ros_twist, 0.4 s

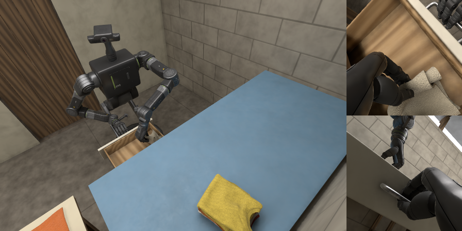R 304 -150 711, 88 -1 -47, 47 1 88, 0, tips 15 42 123, 20 51 124, 4 48 124, -13 52 122, -28 56 110. L 457 -79 755, 0 34 -94, 0 94 34, 6, tips 16 -31 126, 22 -52 126, 5 -53 126, -12 -47 122, -27 -49 109. Base. Camera 1264 -354 1712, -61 39 -69, 61 79 -9

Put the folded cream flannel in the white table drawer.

right_twist: {linear: {x: 0.000, y: 0.000, z: 0.000}, angular: {x: 0.00, y: 0.00, z: 0.00}}
right_gripper: {position: 0.000}
right_thumb: {thumb_x: 0.000, thumb_y: 0.000, thumb_z: 0.000}
right_index: {index_x: 0.000, index_y: 0.000, index_z: 0.000}
right_middle: {middle_x: 0.000, middle_y: 0.000, middle_z: 0.000}
right_ring: {ring_x: 0.000, ring_y: 0.000, ring_z: 0.000}
right_little: {little_x: 0.000, little_y: 0.000, little_z: 0.000}
left_twist: {linear: {x: 0.001, y: -0.020, z: -0.017}, angular: {x: 0.00, y: 0.00, z: 0.00}}
left_gripper: {position: 0.000}
left_thumb: {thumb_x: 0.000, thumb_y: 0.000, thumb_z: 0.000}
left_index: {index_x: 0.000, index_y: 0.000, index_z: 0.000}
left_middle: {middle_x: 0.000, middle_y: 0.000, middle_z: 0.000}
left_ring: {ring_x: 0.000, ring_y: 0.000, ring_z: 0.000}
left_little: {little_x: 0.000, little_y: 0.000, little_z: 0.000}
cmd_vel: {linear: {x: 0.000, y: 0.000}, angular: {z: 0.000}}
